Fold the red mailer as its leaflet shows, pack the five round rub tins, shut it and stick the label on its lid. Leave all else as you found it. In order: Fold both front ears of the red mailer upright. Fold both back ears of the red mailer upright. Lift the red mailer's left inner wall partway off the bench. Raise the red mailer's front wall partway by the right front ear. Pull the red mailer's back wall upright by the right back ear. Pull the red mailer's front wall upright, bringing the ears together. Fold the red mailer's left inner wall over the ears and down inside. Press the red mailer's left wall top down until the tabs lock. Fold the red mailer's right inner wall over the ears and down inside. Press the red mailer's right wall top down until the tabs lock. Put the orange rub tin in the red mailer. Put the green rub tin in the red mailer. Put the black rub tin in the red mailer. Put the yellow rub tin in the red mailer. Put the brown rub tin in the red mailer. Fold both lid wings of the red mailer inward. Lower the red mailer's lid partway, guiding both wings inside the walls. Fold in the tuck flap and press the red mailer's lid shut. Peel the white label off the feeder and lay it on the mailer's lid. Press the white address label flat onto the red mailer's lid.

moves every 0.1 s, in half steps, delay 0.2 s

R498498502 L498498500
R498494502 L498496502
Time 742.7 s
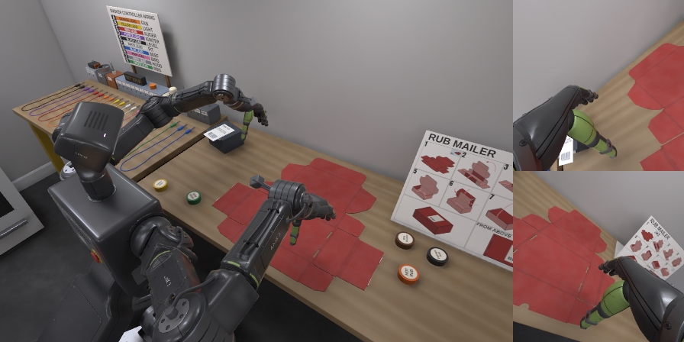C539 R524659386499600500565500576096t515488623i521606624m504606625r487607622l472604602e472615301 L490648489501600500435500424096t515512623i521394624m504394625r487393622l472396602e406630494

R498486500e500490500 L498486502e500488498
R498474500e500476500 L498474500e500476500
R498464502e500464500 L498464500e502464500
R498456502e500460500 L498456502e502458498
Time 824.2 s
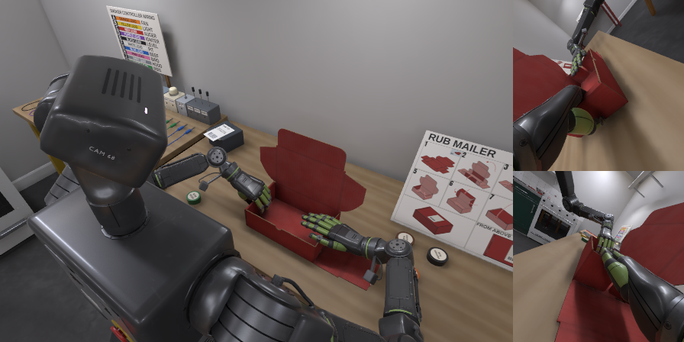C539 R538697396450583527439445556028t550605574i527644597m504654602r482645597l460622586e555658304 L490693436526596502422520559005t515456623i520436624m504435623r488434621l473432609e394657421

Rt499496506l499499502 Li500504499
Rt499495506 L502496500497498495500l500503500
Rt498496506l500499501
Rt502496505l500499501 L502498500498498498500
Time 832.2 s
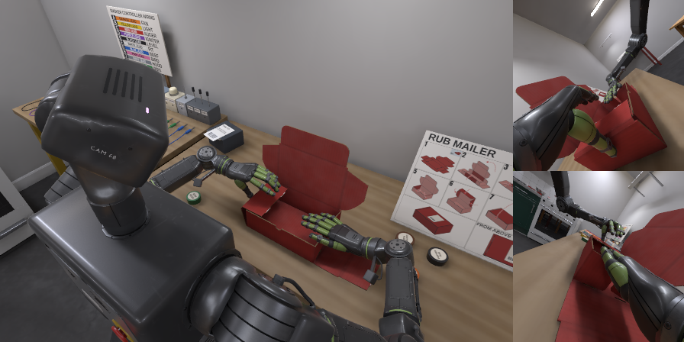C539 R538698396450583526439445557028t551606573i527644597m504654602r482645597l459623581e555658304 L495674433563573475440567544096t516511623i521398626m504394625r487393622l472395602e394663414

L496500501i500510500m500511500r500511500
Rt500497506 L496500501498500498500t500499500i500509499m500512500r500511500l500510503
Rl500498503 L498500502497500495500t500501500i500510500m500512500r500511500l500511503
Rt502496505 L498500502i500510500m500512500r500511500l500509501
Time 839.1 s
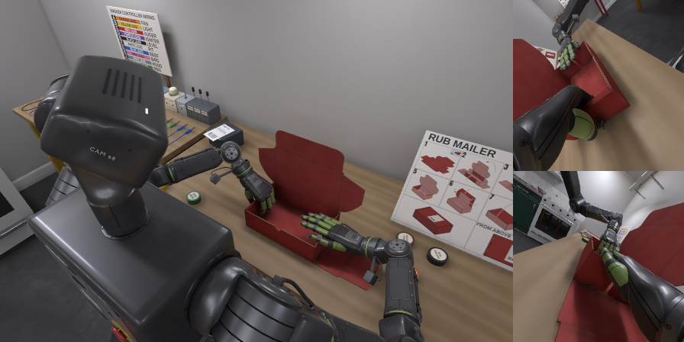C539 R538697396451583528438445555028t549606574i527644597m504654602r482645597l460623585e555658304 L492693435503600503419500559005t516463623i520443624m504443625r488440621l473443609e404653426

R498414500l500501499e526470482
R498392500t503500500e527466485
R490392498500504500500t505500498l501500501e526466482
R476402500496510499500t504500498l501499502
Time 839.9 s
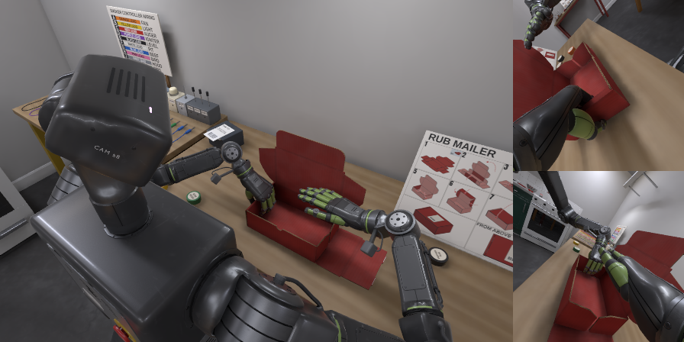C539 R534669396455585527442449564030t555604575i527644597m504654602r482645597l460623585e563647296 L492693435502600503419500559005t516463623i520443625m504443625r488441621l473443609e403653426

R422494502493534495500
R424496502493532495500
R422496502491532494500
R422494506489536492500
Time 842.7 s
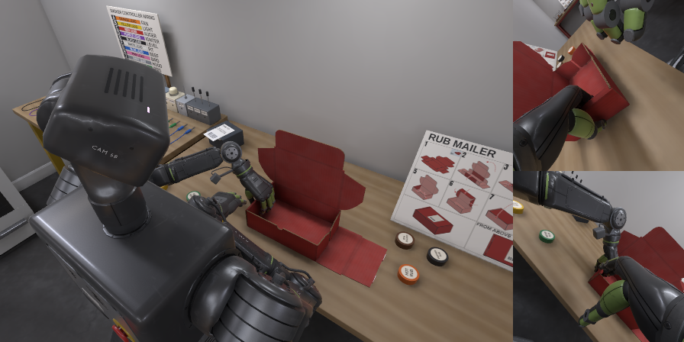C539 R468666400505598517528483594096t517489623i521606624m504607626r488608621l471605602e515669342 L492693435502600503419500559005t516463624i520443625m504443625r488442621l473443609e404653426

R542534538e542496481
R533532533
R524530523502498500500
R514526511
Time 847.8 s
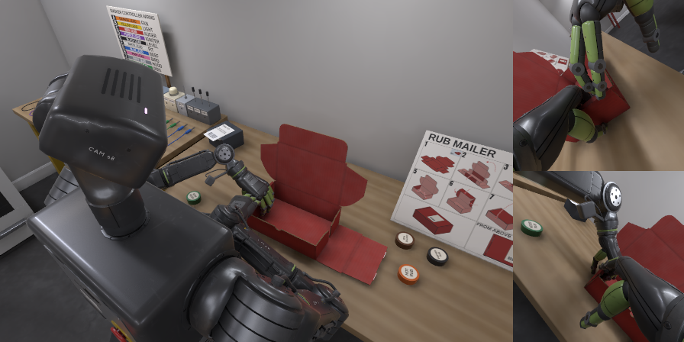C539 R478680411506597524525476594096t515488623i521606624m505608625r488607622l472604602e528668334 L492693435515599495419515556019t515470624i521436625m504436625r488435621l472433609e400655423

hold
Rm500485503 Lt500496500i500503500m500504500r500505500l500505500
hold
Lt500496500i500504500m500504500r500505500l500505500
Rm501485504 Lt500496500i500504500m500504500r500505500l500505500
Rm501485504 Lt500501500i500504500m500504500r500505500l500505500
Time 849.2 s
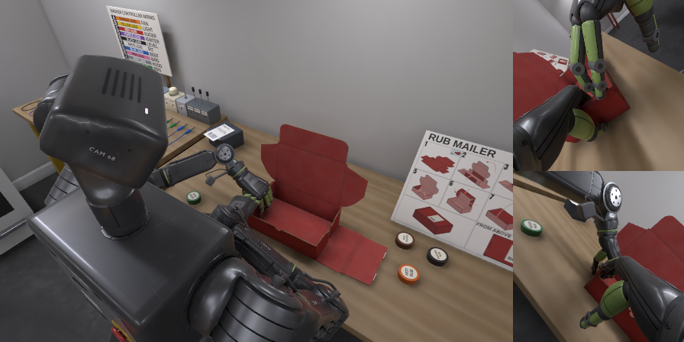C539 R478680411506597524525476594096t515488623i521606624m504607625r488607622l472604602e528668334 L492693435515599495419515556008t515468624i521446626m504446626r487443622l472444610e400655423

Lt503477491
L502500500503500507500t503477491i499514494m501508496r501503499
Rm501483503 L502500500508498514500
L502502498511498516500
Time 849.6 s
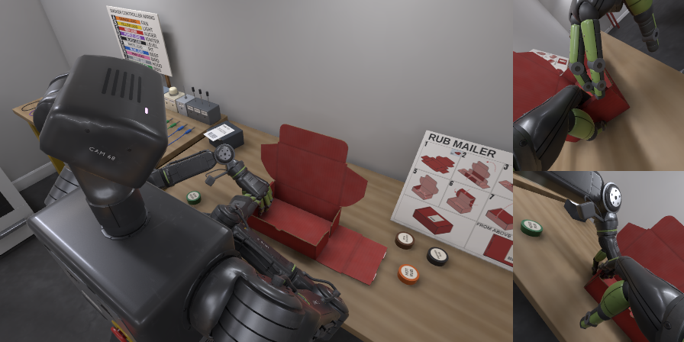C539 R478680411506597524525476594096t515488623i521606624m504607625r488607622l472604602e528668334 L492693435515599495419515556004t515465624i521446625m504446625r487445621l472444609e400655423

L502504498513500519500
L502506500511500516500
L500506500506500509500
hold
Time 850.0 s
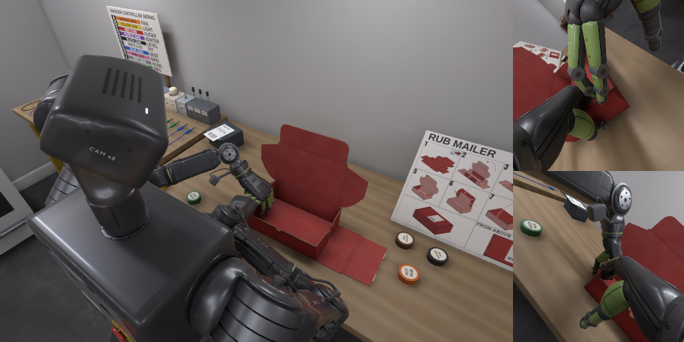C539 R479680411506597524525476594096t515488623i521606624m504607625r488607622l472604602e528668334 L492693435503600502418502557004t515465624i521446625m505446625r488445621l473445609e403653425

hold
Rm501483503 Lt501481493i499509496m500506498
Lt500495500i500489502m499495501r499497501l499499500
Lt500526503i501456499m499467502r498482503l497490502
L500504502t503558493i504438491m499440493r498451498l493465499
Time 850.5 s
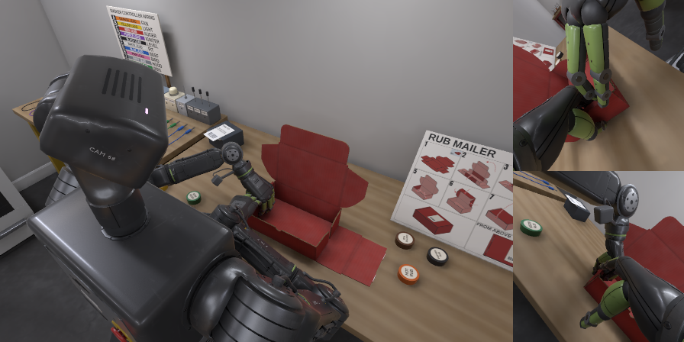C539 R479680411506597524525476594096t515488623i521606624m504607625r488607622l472604602e528668334 L492693435500600505418497557005t515465624i521446625m504446625r488446621l473445609e404653426

Lt500563484i500438482m500439485r500440489l495446487
Lt498541483m501458482r502450483l499447476
Rm501483503 Lt498519486i497486491l503470481
Li499495496l502487487
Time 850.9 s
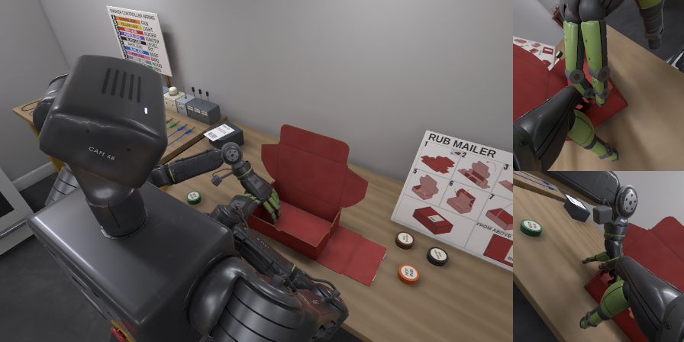C539 R478680411506597524525476594096t515488623i521606624m504607625r488607622l472604602e528668334 L492694435499600505418496557096t517517621i524386617m503389620r486399620l466409608e404653426

Lt500504496r500494496l502494493
L499502508498500498500r500496497
L494508521498500491500t500501499
L491516527498498491500
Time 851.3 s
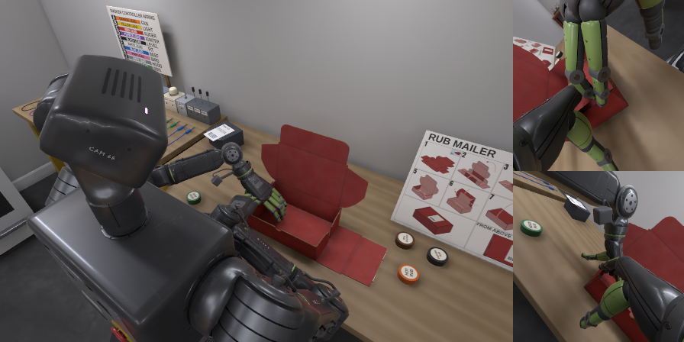C539 R478680411506597524525476594096t515488623i521606624m504607625r488607622l472604602e528668334 L492694435499600505418497557096t515535607i521371607m504370609r488372607l469377586e404653426

L493520517
Rm502482504 L497520506498500498500
L500520500
L500524500
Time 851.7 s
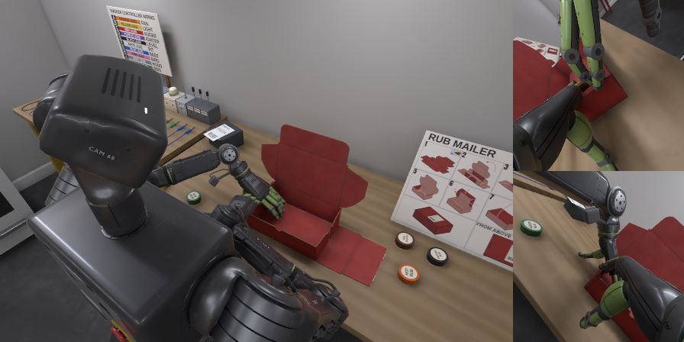C539 R478680411506597524525476594096t515488623i521606624m503607625r488607622l472604602e528668334 L491697439504600504417502556096t515536606i521370607m504370608r488369605l469375583e402654425

L498528502
Rm502481503 L495532503
L495532503501500504500
Rm501480502
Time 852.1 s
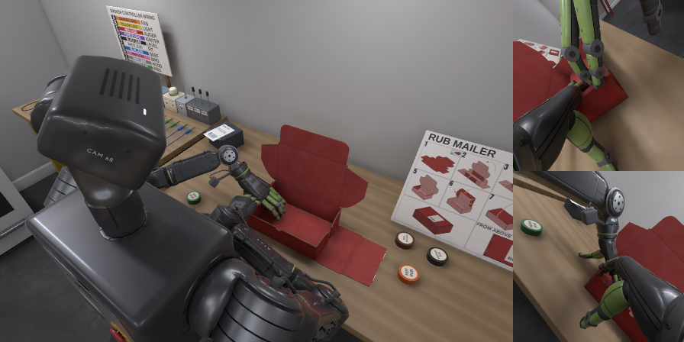C539 R478680411506597523525476594096t515488623i521606624m504608626r488607622l472604602e528668334 L492697438507600503417504556096t515536606i521370607m504370608r488369605l469375583e402654424

hold
Rm499479502
Rm498479502
Rm498478502
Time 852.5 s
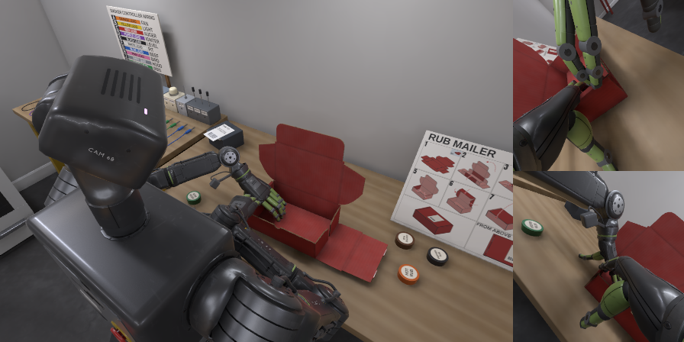C539 R478680411505597523524476594096t515488623i521606624m506608625r488607622l472604602e528668334 L492699438506600504417503556096t515536606i521370607m505369608r488369605l469375583e403655424

L493522503m499501501
L493528503
Rm498477502 L493530503
L491530504m499500500
hold
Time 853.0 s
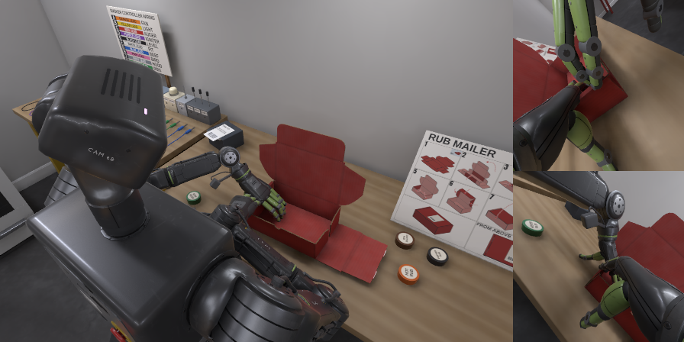C539 R478680411505597523524476594096t515488623i521606624m505608625r488607622l472604602e528668334 L492699438506600504417503556096t515536606i521370607m504370608r488369605l469375583e403655424

Rm499476502
hold
R503514496m498476502 L491528504m501500500
R501488494 L491524502
R491462482m499476502e491490529 L493520503
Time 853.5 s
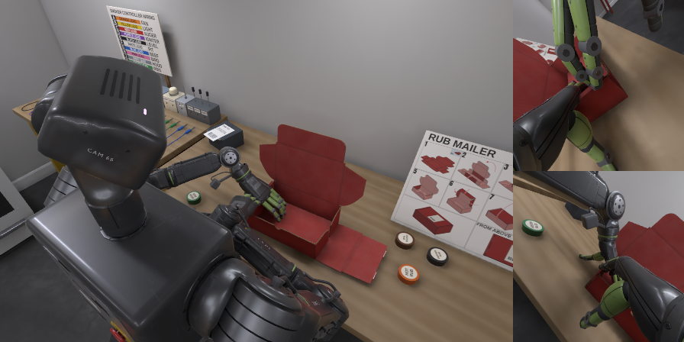C539 R478680411505597523524476594096t515488623i521606624m505608625r488607622l472604602e528668334 L492699438506600504417503556096t515536606i521370607m503370608r488369605l469375583e403655424

R473440460m500499500e480490531 L494516501
R478438443498496502500m501516499e488494518 L496514499
R515452444500484500500m501519498 L496514499
R559468458500476500500m501513498
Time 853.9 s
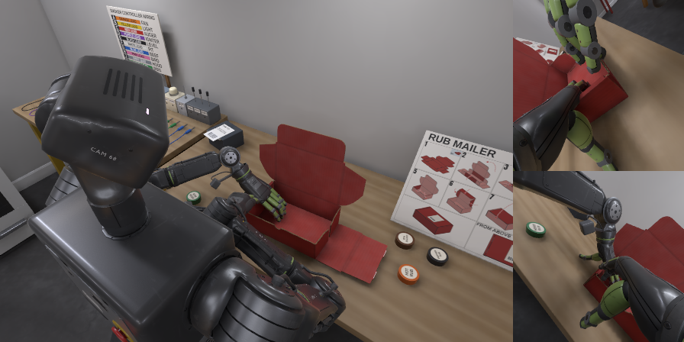C539 R476673407504598518525481595093t515488623i521606624m503586627r488607622l472604602e526666339 L492699438506600504417502556096t515536606i521370607m504369608r488369605l469375583e403655424

R594482477502470500500 Lm500501500
R610494490502468500500m500502500
R613496495504468501500
R611496496504468501500
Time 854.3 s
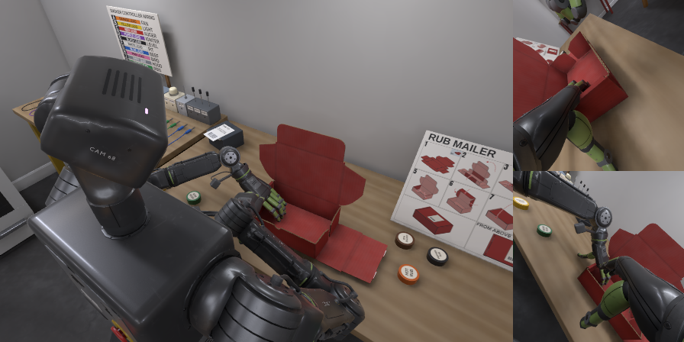C539 R486666398501598519509480598096t515488623i522606624m504606625r488607622l472604602e538664330 L492699438505600504417503556096t515536606i521370607m504370608r488369605l469375583e403655424

R611498494504468501500 Lm500499500
R609498496504468501500
R611496496504468501500
R611496496504468503500
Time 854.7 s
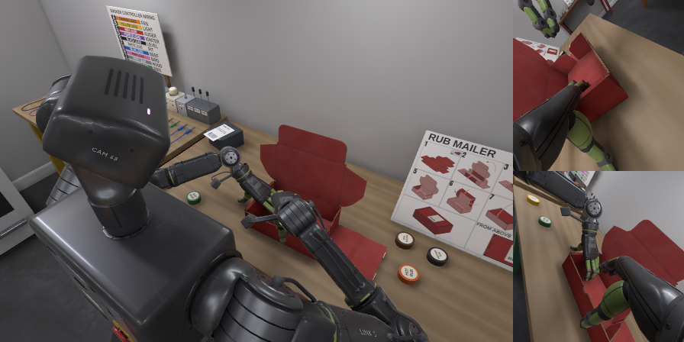C539 R509666397496598522486478596096t515488623i522606624m504606625r488607622l472604602e559652308 L492699438505600504417502556096t515536606i521370607m504370608r488369605l469375583e403655424

R611496496504468503500
R588494498504476501500
R543496500502488500500
R508500499500496500500
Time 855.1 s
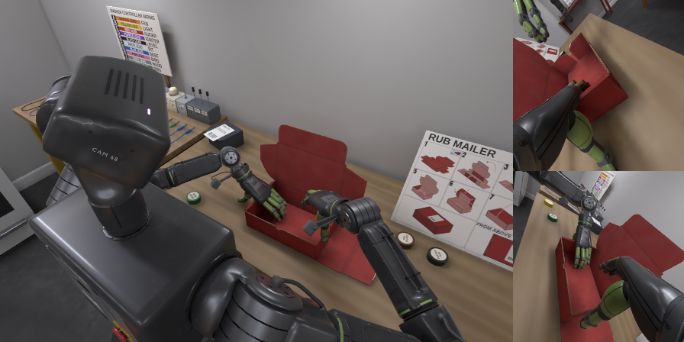C539 R534665396490597523463475590096t515488623i522606624m504606625r488607622l472604602e568638293 L492699438505600504417502556096t515536606i521370607m504369608r488369605l469375583e403655424

hold
hold
hold
hold
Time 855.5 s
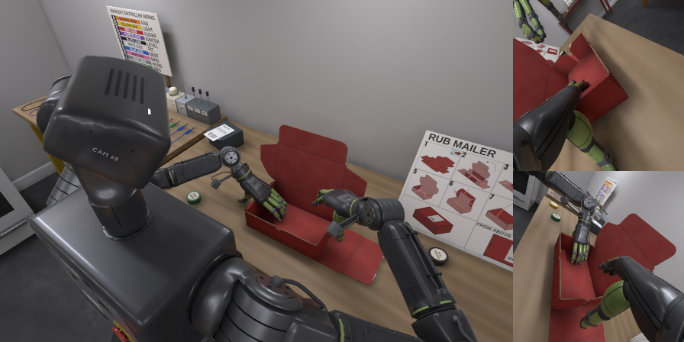C539 R540665396489597523459474587096t515488623i522606624m504606625r488607622l472604602e569636292 L492699438505600504417502556096t515536606i521370607m504369608r488369605l469375583e403655424

R496500501
hold
R496498501
hold
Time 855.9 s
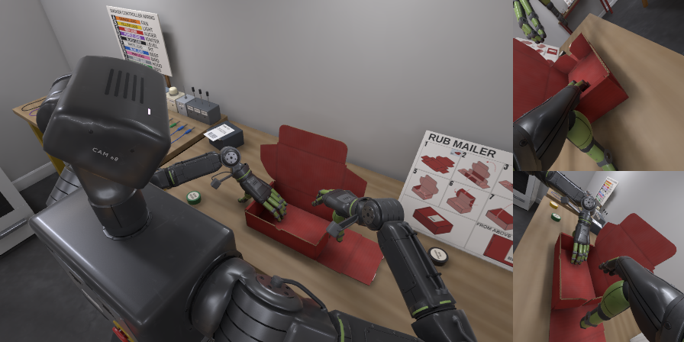C539 R539665396489597523459474587096t515488623i522606624m504606625r488607622l472604602e569636292 L492699438505600504417502556096t515536606i521370607m504369608r488369605l469375583e403655424

hold
hold
Rt513507502i500505498m500503500
Rt543533499i501515493m500514497r499506498l499501500
Rt558563483i504529481m500523494r498517493l496506496
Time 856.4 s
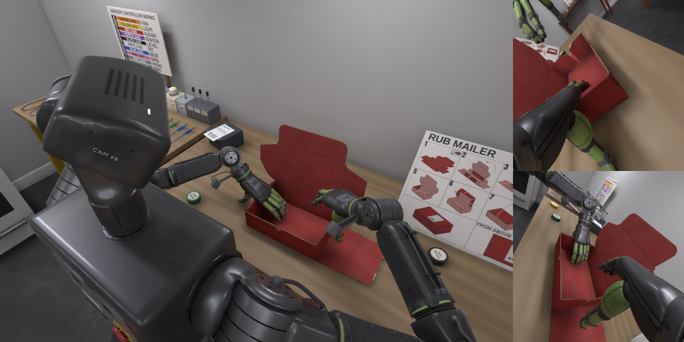C539 R539665396489597523459474587096t516488623i522607624m504606625r488607622l472604602e569636292 L492699438505600504417502556096t515536606i521370607m504369608r488369605l469375583e403655424

Rt541584463i505528479m500534485r496530483l493509493
Rt497583454i504523479m501527484l491514487
Ri502511489m501520485l493512489
Ri501504495m500510490r498509491
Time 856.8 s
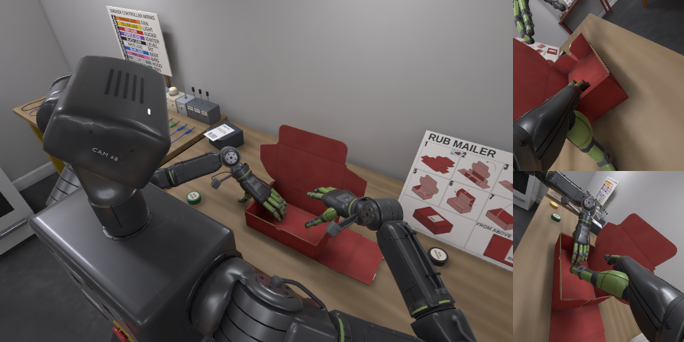C539 R539665396489597523459474587068t578550606i525632609m504633618r485626613l468609600e569636292 L492699438505600504417502556096t515536606i521370607m504369608r488369605l469375583e403655424

Rt490507496i500501498l498503496
R498502502502498500500t495503499r499505495l499500499
R500528502504484509500i500501499
R504556503509468518500l499503496
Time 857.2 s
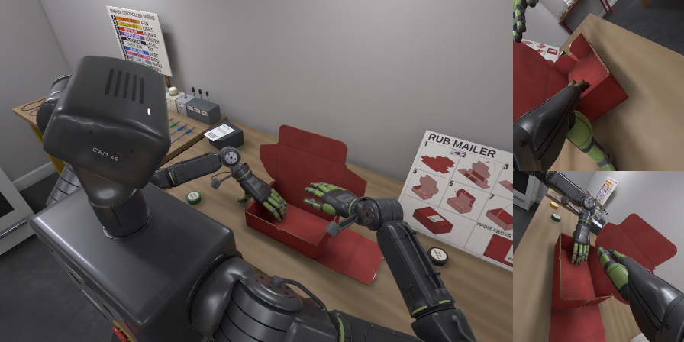C539 R539665396489597523459474587030t558602575i527643598m504653602r482643599l461620589e569636292 L492699438505600504417502556096t515536606i521370607m504369608r488369605l469375583e403655424

R507570503514462525500t500500499l499504496
R507572503514460525500t501500499
R505574505514460525500t500500499l500501499
R503574507514464523500l500500499
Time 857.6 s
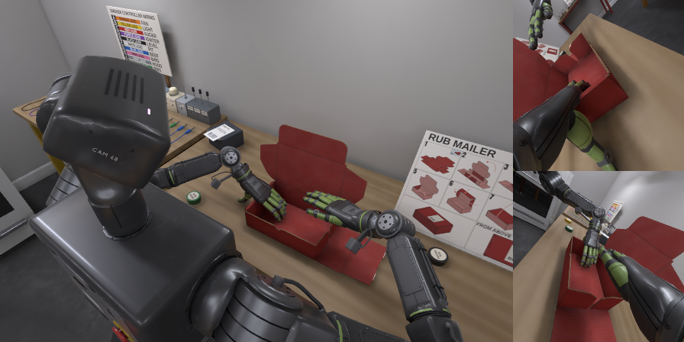C539 R540676397469592526445461574030t555604574i527644597m504653602r482645598l461620589e566643293 L492699438505600504417502556096t515536606i521370607m504369608r488369605l469375583e403655424

R501566504509474516500
R500552502505486507500l500499500
R500542500502494500500t500500501l499503495
R498538500
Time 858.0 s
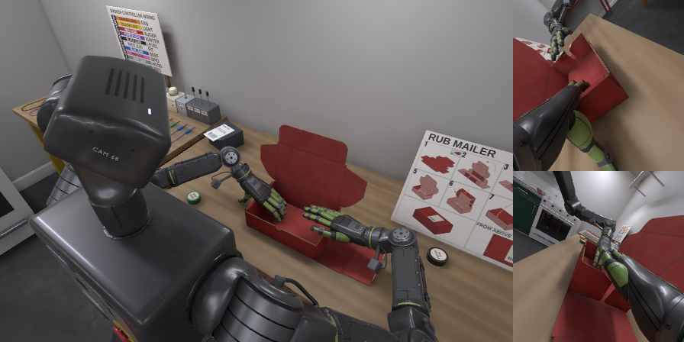C539 R540691398450583524437446556030t555604574i527644597m504653602r482645598l461619590e559653305 L492699438505600504417502556096t515536606i521370607m504369608r488369605l469375583e403655424

R500536500
R500538500l498502496
R500536498
Rt502498502l496500499
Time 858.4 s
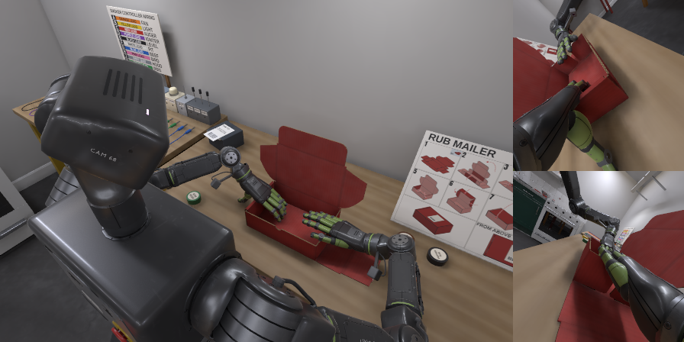C539 R540697398450583526436444553029t555605573i527644597m504653602r482645598l463623586e556656308 L492699438505600504417502556096t515536606i521370607m504369608r488369605l469375583e403655424

R499532496t502498502l496497502
Rt503497503l496499499
R497530495t505496503l496499499
R497528495t506496504l496499498 L493510503t500497503i500504503m500504503r500504503l501503504
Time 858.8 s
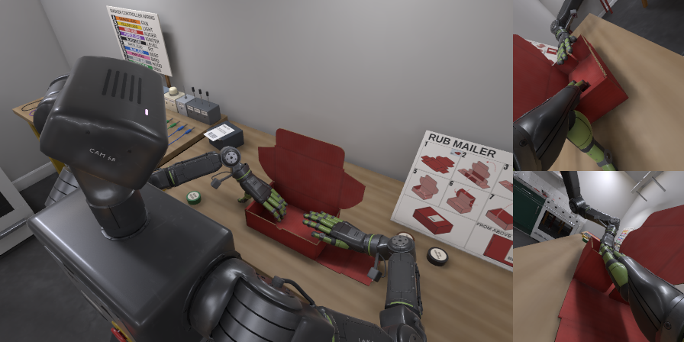C539 R540697398450582527436444553027t552607571i527644597m504653602r482645598l462623585e556656308 L492699438505600504417502556096t515536606i521370607m504369608r488369605l469375583e403655424

R497504495t505496504l497496501e507492495 L493478503t500490509i500513510m500512510r500512510l503510511
R497470495t505496505l497499498e517482487 L493434505t500489509i500512510m500512510r500512510l502511511
R501438496497502495500t506495505l499501498e524474480 L495396505t500490507i500512509m500512509r500512509l501511510
R505420495498504491500t503498502l502502499 L494388499t500493504i500513508m500513508r500513508l500511509
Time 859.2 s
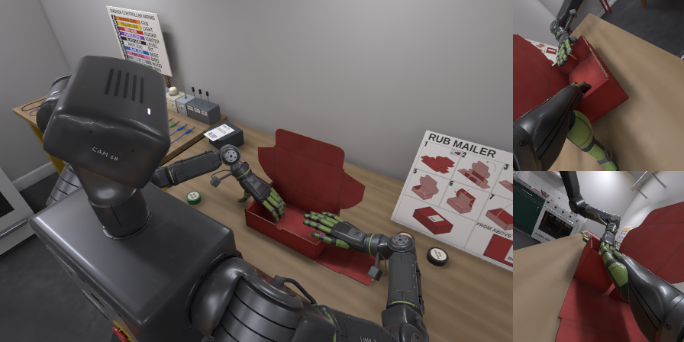C539 R540697398450583525436445554027t553606572i527644597m504653602r482645598l459622585e556656308 L492697438504600503417501556096t515533610i521375611m504374612r488374609l471379588e403654425

R514424490495504485500t499501499l502502500 L509408483504492499500t500495503i500513507m500513506r500513506l500510507
R524432490494506479500t497502498l502501501 L532434471508480499500t500496503i500513505m500513504r500513503l501509506
R528438489492506476500l501499502 L550462460513472498500t500495502i500512502m500512501r500511501l501508505
R528444489492506476500 L557486454514470499500t500493504i500510501m500513501r500513500l500506503
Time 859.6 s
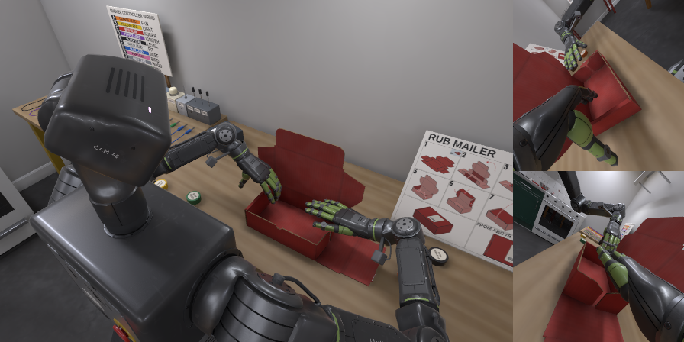C539 R542684397456587523434451557031t558602576i527644597m504653602r482645598l459624583e562649303 L492677438505600505416501554096t515521618i521392623m504391624r488391620l472394601e402648429

R528444491492506476500 L560498450515468497500t500490504i500511500m500512500r500513500l500509504
R526446491494506477500 L558498452515468497500t500489504i500511500m500512500r500513500l500512503
R516464493495504485500 L537498466511478498500t500488502i500511500m500512500r500512500l500512502
R505484497497502493500 L513498484t500487501i500505500m500505500r500505500l500503500
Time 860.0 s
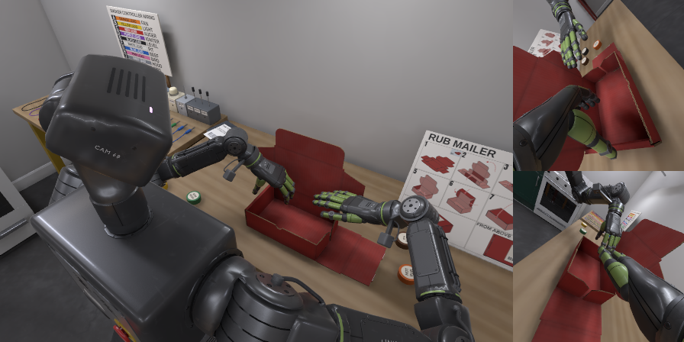C539 R550670395476595519429470564030t555604574i527644597m504653602r482645598l460623585e568640300 L506672428503598517405497531087t515512623i521410626m504410625r488410621l473408608e410649429

Li500504500m500505500r500504500
L496500501t500492499i500504500l500501499
Lt500491500
Lt500494500i500501500
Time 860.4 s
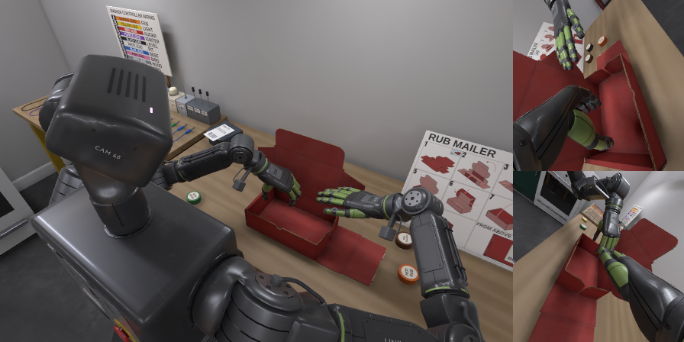C539 R552667394481597517429474565030t555604574i527644597m504653602r482645598l460623585e569636299 L509672425502598521403497524064t515497625i521418626m504419625r488419621l473415609e415651427

R498498498 L496496499t500495500i500504500m500502500
R498496498 Lt500499500i500501500m499500500
L496496499t500499500
Lt500497500i500498500m500499500
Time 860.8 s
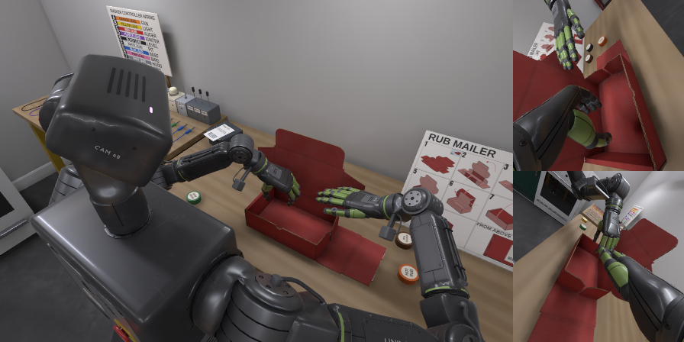C539 R552667394481597517429474565030t555604574i527644597m504653602r482645598l460623585e569637299 L509672425502598521403497525054t515489625i521421626m504421625r488420621l473418609e415651427

L496498499
hold
Rt502499500i500499501m500500501
Rt516486508i497493508m500488511r500496504l500500501
Rt522459526i492480518m499442524r501466521l501489509
Rt505431541i490471521m501403500r505417512l509446518
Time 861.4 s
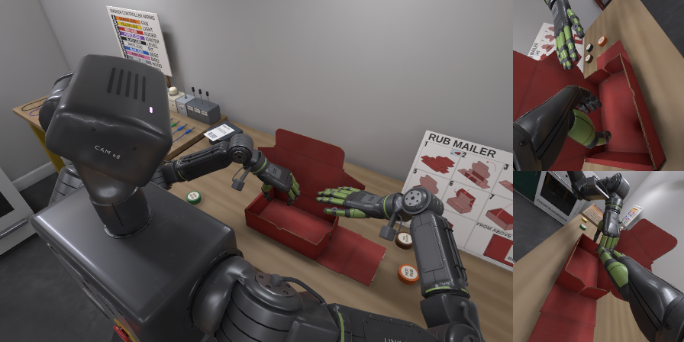C539 R552667394481597517429474565030t556603574i527643597m504653602r482645598l460623585e569636299 L509671425502598521403497525051t515486625i521421626m504420625r488420621l473418609e415651427

Rt465414541i492473516m502414462r507406470l517421491
Rt445426524i496482509m502454452r506438450l515437463
Rt452455506l515476460
Rt478478497m501498491r501498488l505498482
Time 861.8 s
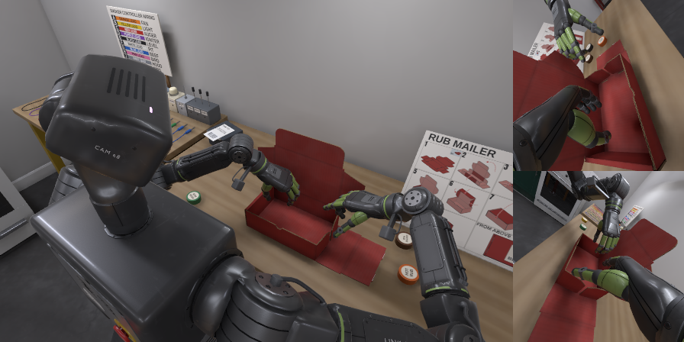C539 R552667394481597517429474565035t565534618i516614620m505555604r488558607l464563601e569636299 L509672425502598521403497525051t515486625i521421626m504420625r488420621l473418609e415651427

Rt489492498m500500497r500500494l501499494
R503500496t495510500i500491502m500500498r500501496l500500497 L498504500
R519504487496502497500t497515500i500488502l500500498 L498520500
R532508482495502495500t499513501i500487501 L496534499
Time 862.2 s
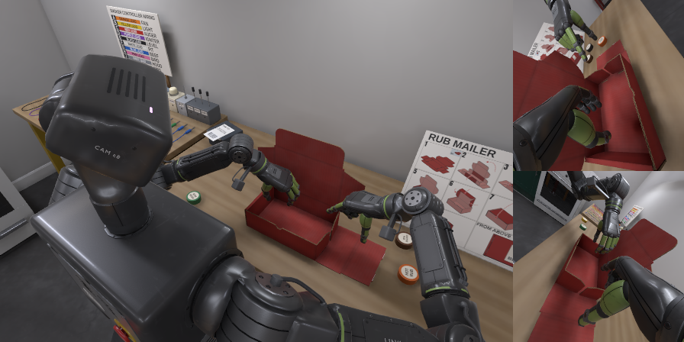C539 R552667394481597517429474565071t518489623i515606624m506544575r490540569l479539561e569636299 L509672425502598521403497525051t515486625i521421626m504420625r488420621l473418609e415651427

R537510478495502493500i500488493r500500499 L496538499
R535512478495502493500i500489488 L496538499
R535512478493502493500t500499497i501489483e505488493 L498536500
R534514480493502493500t500504493i500497492e505488495 L498538500500500498500
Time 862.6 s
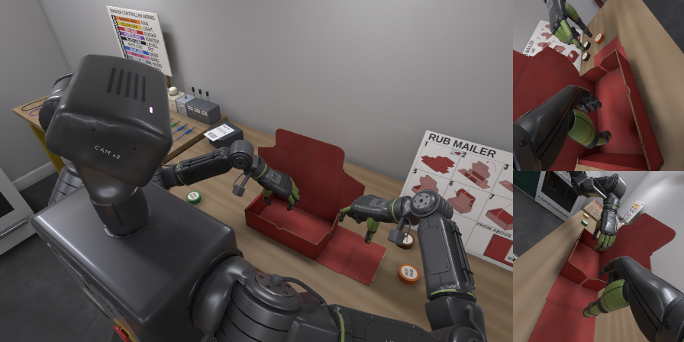C539 R558669391484598515429478566046t515505626i515588624m506543574r490540567l479539560e570635297 L509678425502598521403497525051t515486625i521421626m504420625r488420621l473418609e413653426

R532518482495502495500t501510486i501497495 L496538499
R528524483495500495500t501511484 L496536501
R525530484495500495500t500507493i500499499 L496534499
R521532488497502495500t500504503i501493498m500500498r500500498l500500499 L498528500
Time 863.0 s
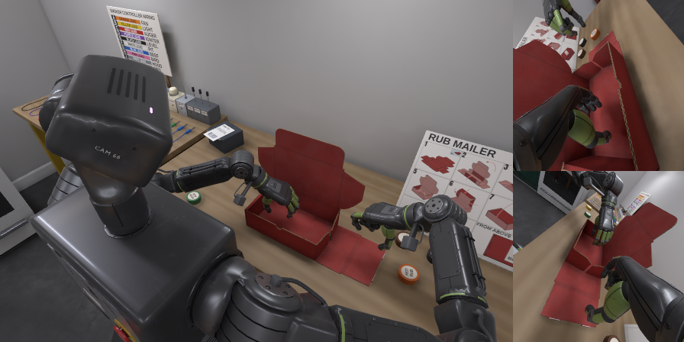C539 R566673386488599511429484568036t516510618i516579609m506543574r490540566l479539559e570634295 L509686425503598521403497525051t515486625i521421626m504420625r488420621l473418609e411656423

R514536488t500501497i500499499m500501500r499500500l500500501 L498520500
R512540492498500498500t500503496i500497498m500500499r500500499l500500499 L498514500
R507542495496500497500t499497496i499503500m500500501r500500501l500500501 L498514500
R503542496t500498499i500502501 L496516499
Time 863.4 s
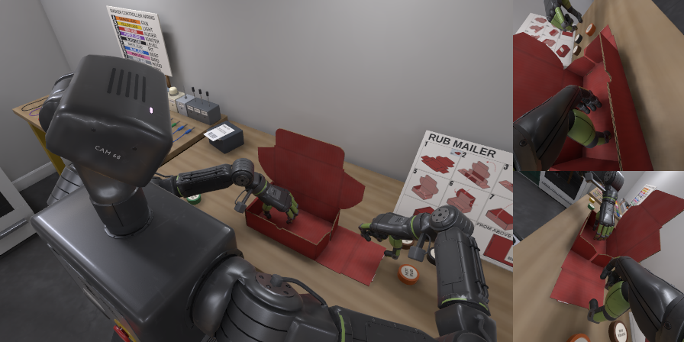C539 R572681383491599509429488569026t516518612i517574607m506544573r490540565l479539559e570635295 L509693426503598521403497525051t515486625i521421626m504420625r488420621l473418609e410658421

R500542498t500499499 L494520501
R498538500 L494524501
R500520500
R500504500 Li501496501
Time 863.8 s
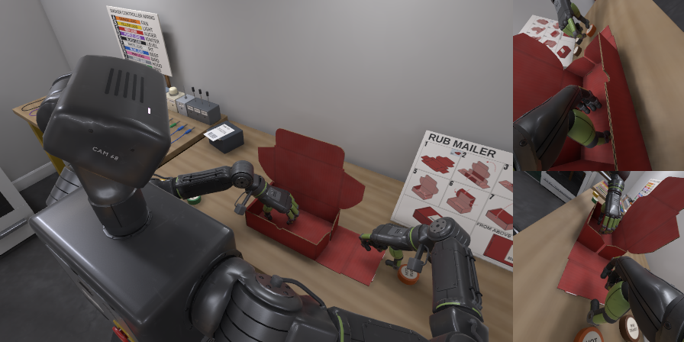C539 R573690382492599507429489569029t516516607i516576608m506544574r490540566l478539560e568638296 L509694425505598521403500525050t515486625i520423625m504420625r488420621l473418609e410659421

Li502495501
Li502494501
hold
Li502493502
R500498502
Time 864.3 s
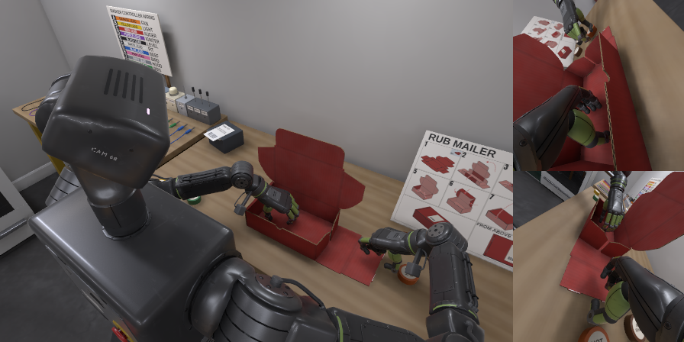C539 R573693382492599507429489569028t516517607i516576608m506544574r490540566l478539560e568639297 L509694425506598520403501525049t515486625i521423625m504420625r488420621l473418609e409659421

Li502492502
R499498504 Li502491501
R500498502
Li502490501
R500500500
R500514502 Li502490500
R497534504 Li502489500
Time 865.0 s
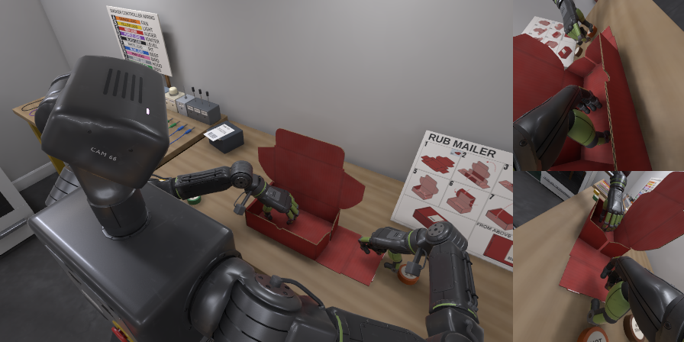C539 R573693382492599507429489569028t516517607i516576608m506544574r490540566l478539560e568639297 L509694425506598520403501525050t515486625i521423625m504420625r488420621l473418609e409659421

R495538503
R497532504
R493516507 Li501489501
R486506510
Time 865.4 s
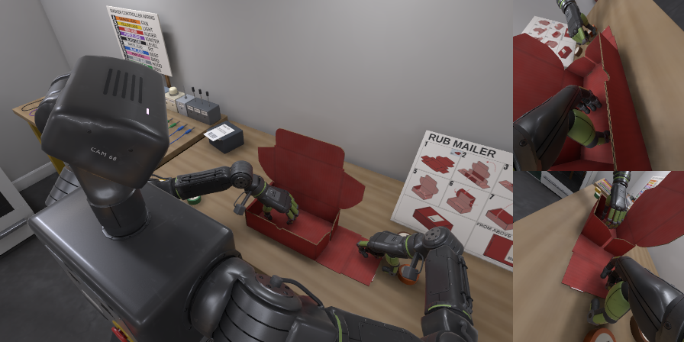C539 R573698383492599507429489569028t516517607i516576608m506544574r490540566l478539560e567642298 L509694426506598520403501525050t515486625i521422625m504420625r488420621l473418609e409659421

R481506513 Li502489501
R482506511e500500502
R486506508t501500500 Li502488501
hold
